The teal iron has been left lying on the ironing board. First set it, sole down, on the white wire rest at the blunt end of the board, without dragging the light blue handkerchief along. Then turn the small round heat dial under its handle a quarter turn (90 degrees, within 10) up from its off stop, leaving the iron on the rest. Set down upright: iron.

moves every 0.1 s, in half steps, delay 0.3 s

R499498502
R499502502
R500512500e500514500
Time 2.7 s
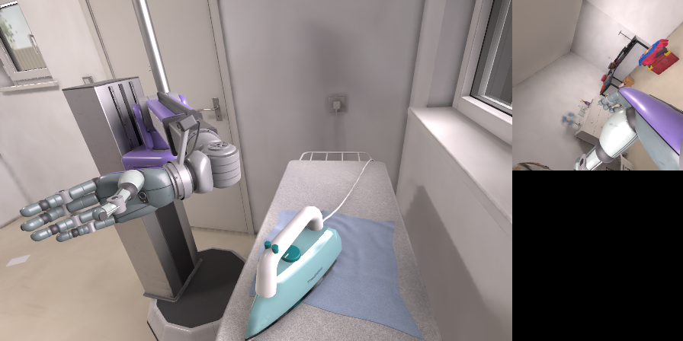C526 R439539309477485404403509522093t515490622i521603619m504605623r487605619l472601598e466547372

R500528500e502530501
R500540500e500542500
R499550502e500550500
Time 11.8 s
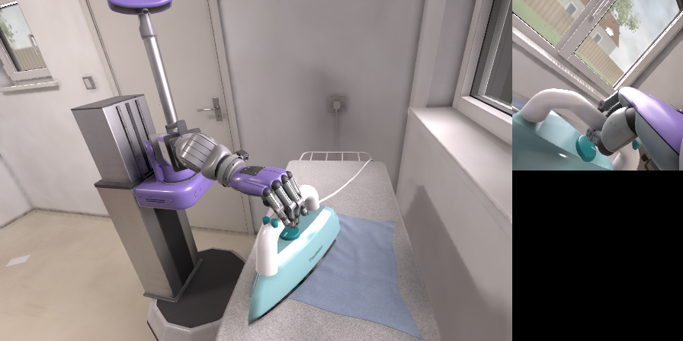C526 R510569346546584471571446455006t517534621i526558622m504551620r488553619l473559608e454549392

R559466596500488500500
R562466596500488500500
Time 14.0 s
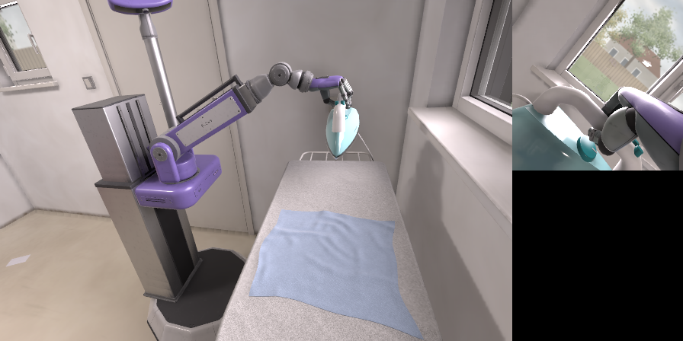C526 R566554459550586491585449485005t515535620i516559621m504551621r488551618l473555607e494535467

R507510586502490501500
R504506567502492501500t503537479i503477491r499500500
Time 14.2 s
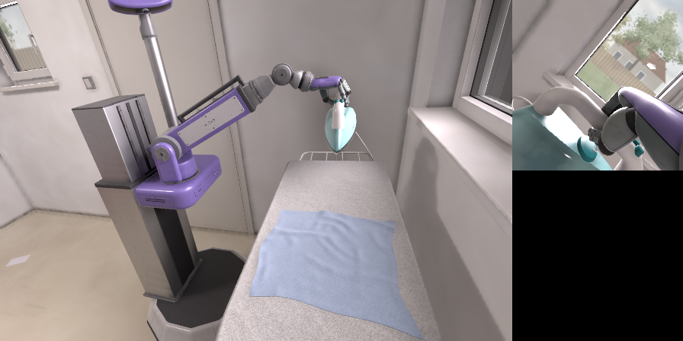C526 R568556471550587493586450489005t515535620i516559621m504551621r488551618l473555607e495537474

R501502550500494503500
R498498530
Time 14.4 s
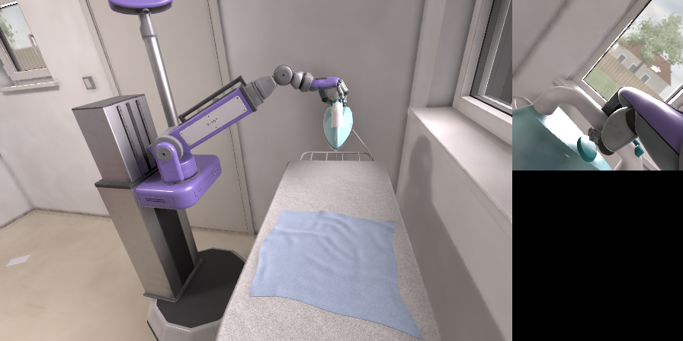C526 R569557478550587494586450491005t515535620i516559621m504551621r488551618l473555607e496537478

R498494513500496500500i497482494m500498499
R496490502500498500500
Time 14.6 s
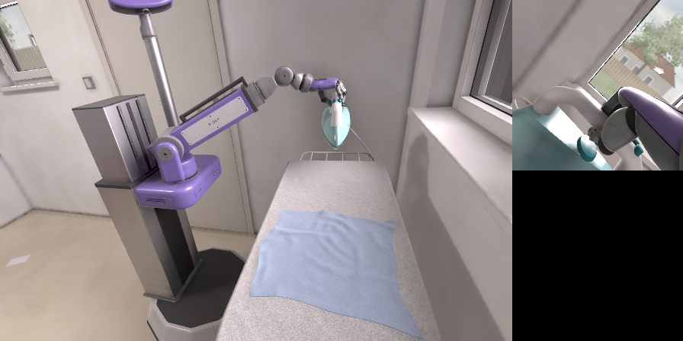C526 R569559486550587496586450493005t516535620i523559622m504551621r487552619l474556607e497539484

hold
Ri499476491l502496499
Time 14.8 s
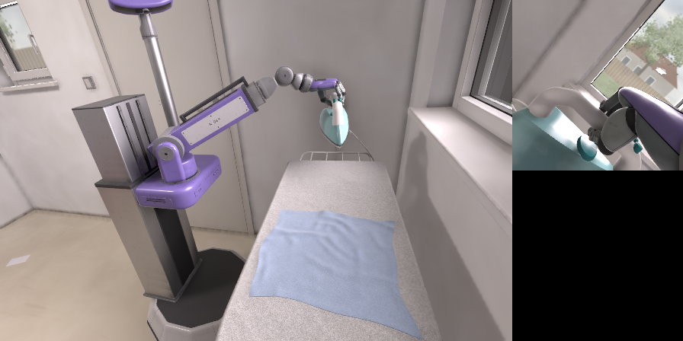C526 R570560488550587496587450494005t516535620i523559622m504551621r487552619l474557607e497539486

hold
hold
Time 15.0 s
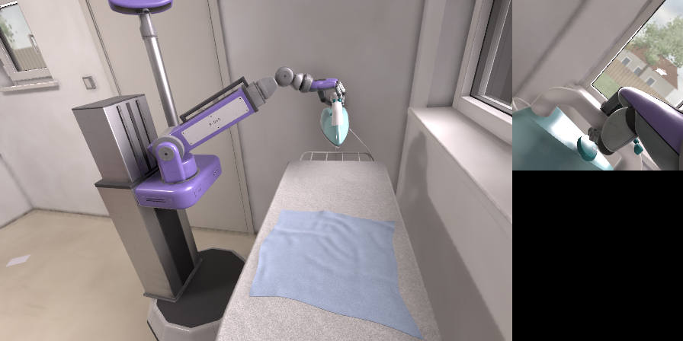C526 R570559488550587496587450494006t515535620i520561622m504551621r487552619l473556607e497539486

R494490498i497480492l501497499
R492488497
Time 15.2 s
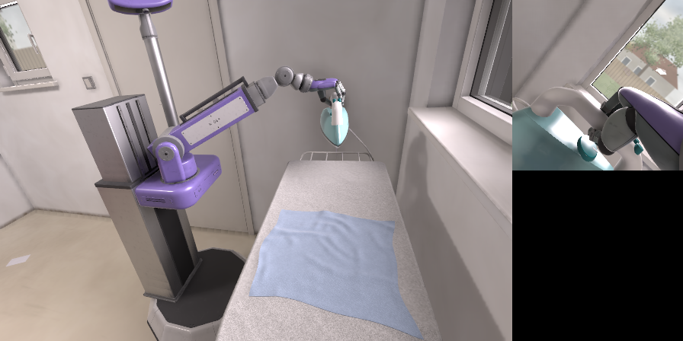C526 R570559488550587496587450494006t515535620i522560622m504551621r487552619l474556607e497539485

hold
Rt502536480i500478492
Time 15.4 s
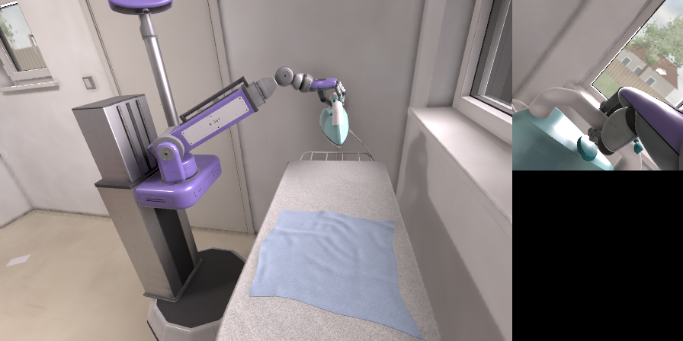C526 R570559488550587496587450494005t515535620i522559622m504551621r487552619l474557607e497539485

hold
R496492499
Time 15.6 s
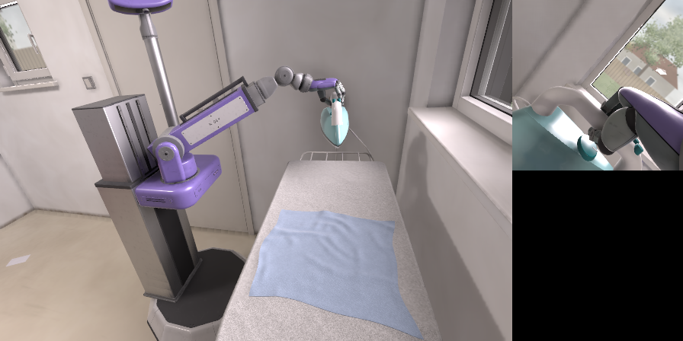C526 R569559487550587496587450494005t515536620i519560622m504551621r487552619l474556607e497539485

Ri501475491
hold
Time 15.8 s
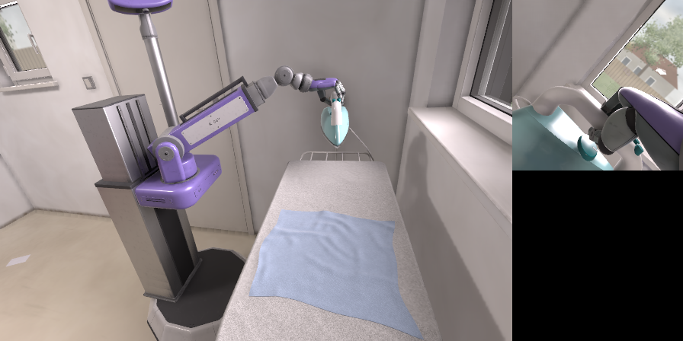C526 R569559487550587496587450494005t515536620i518561622m504551621r487552619l473556607e497539485

hold
Ri497481493m500499500
